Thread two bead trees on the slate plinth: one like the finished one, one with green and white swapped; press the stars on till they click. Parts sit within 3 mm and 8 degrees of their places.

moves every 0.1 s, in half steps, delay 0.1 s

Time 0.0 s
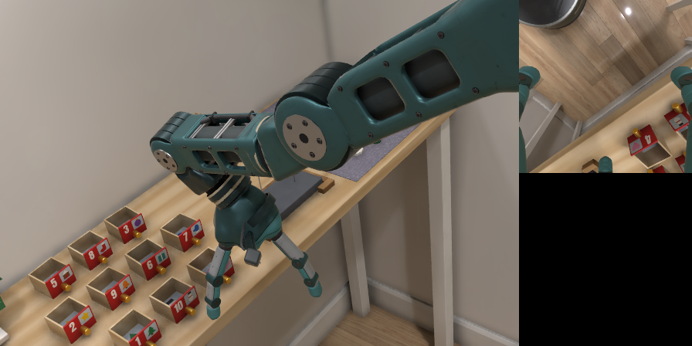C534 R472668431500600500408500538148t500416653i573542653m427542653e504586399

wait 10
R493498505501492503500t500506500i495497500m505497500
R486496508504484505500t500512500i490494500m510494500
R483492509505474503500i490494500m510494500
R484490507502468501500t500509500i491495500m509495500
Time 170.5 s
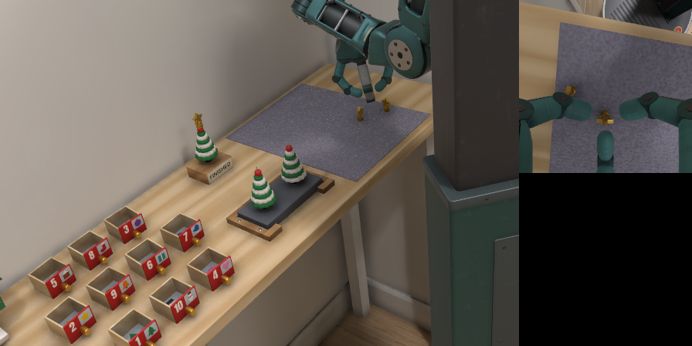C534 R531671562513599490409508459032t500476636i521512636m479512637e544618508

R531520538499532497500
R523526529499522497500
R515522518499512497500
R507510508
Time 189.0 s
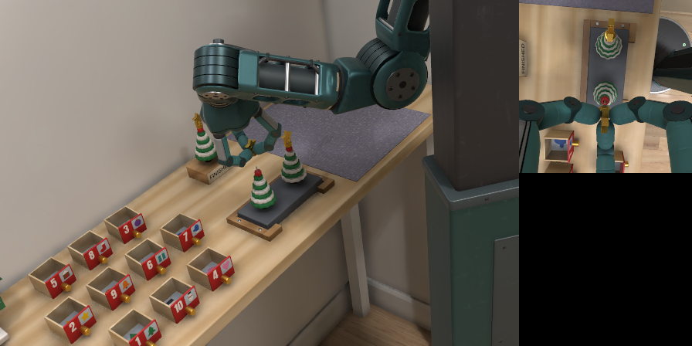C534 R471651490516596522540514409008t500485636i512507637m493504636e530617478

Ri496496496
R500508500497500501500
R502518501494500503500
R501526503491500504500
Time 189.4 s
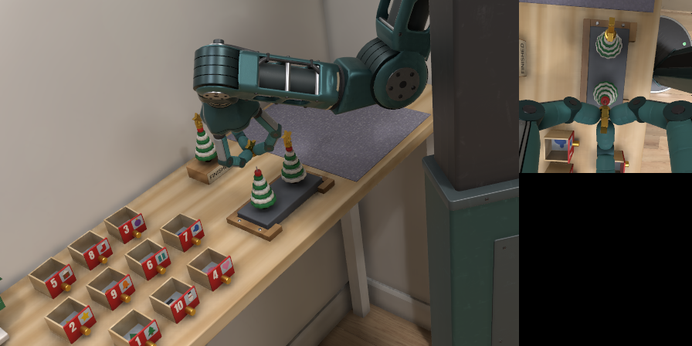C534 R471653490515597520540512409008t500485636i512507637m492504636e531617479

R501524503491500504500
R502518501494500503500
R500512500
R500510500
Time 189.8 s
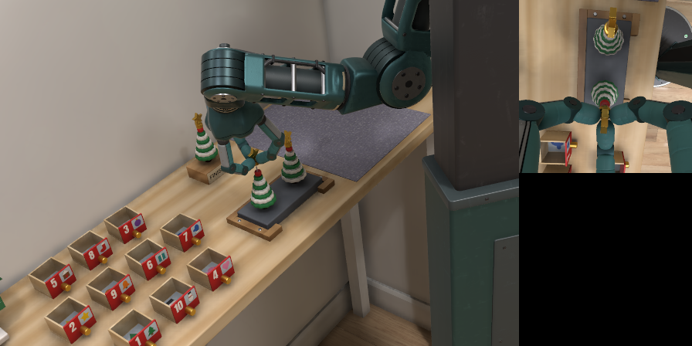C534 R471657490513598515540509409008t500485636i512507637m492504636e533618480

R500508500
R500508500
R500508500
R500508500
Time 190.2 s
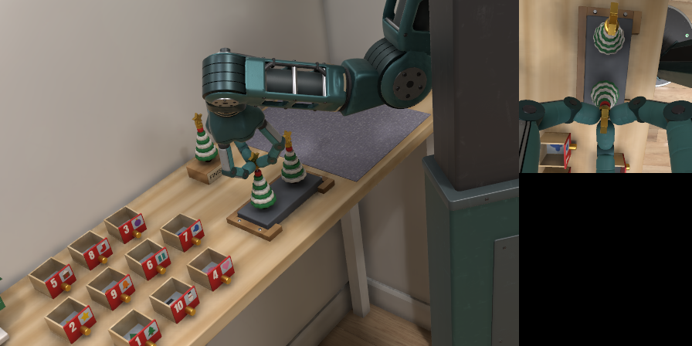C534 R471658490513598515540509409008t500485636i512507636m492504636e533618480

hold
hold
hold
Rt500506495i492494494m505497497
R500502500t500510493i488492490m510494493
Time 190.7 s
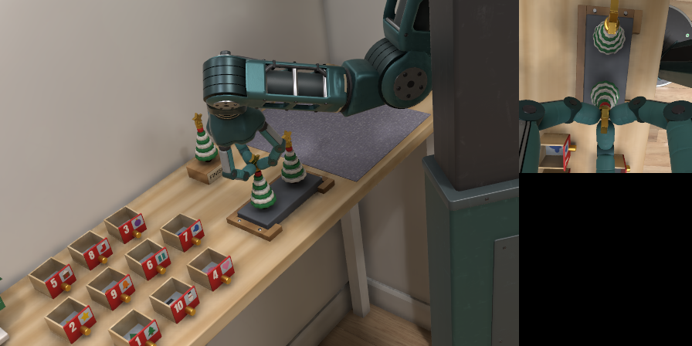C534 R471659490513598515540509409008t500485636i512507636m492504636e533618480

Rt500512491i485490488m512493491
R500504500i485490487
R500506500t500514489i483489485m514492488
R500510500t500515488i481488483m516491486
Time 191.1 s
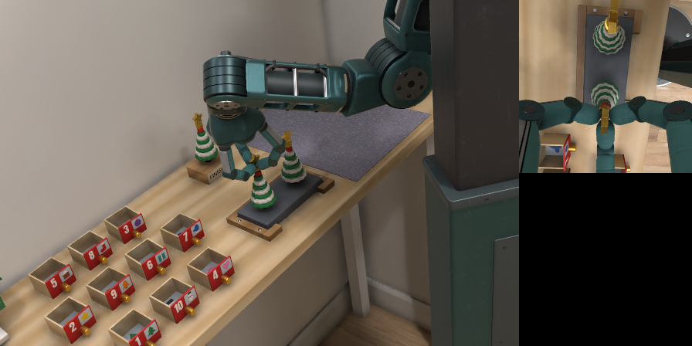C534 R471659490513598515540509409008t500485636i512507637m493504636e533618480

R500514500t500516487i480487481m518490485
R500518500i480487481
R500524500i479487481
R500526500t500516489i479488482m519489482
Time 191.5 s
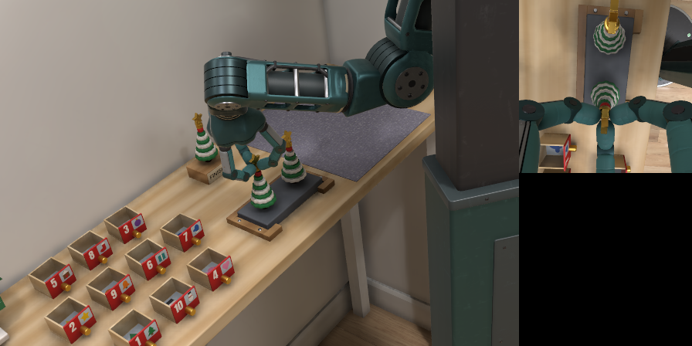C534 R471659490512598516540510409008t500485636i512507636m493504636e533618480

R500526500
hold
R499518502
R500510500
R499506502
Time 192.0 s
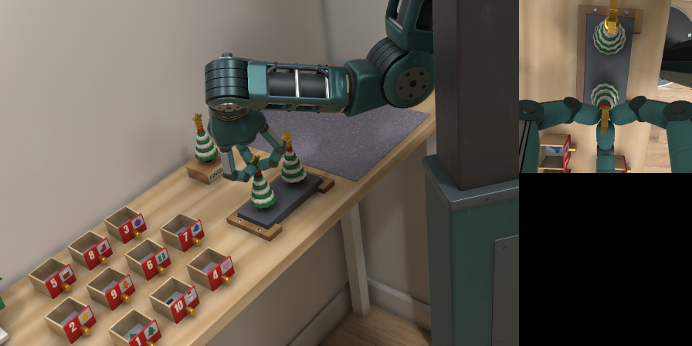C534 R471659490512598516540510409008t500485636i512507636m493504635e533618480

R499502502
hold
R500502500
hold
hold
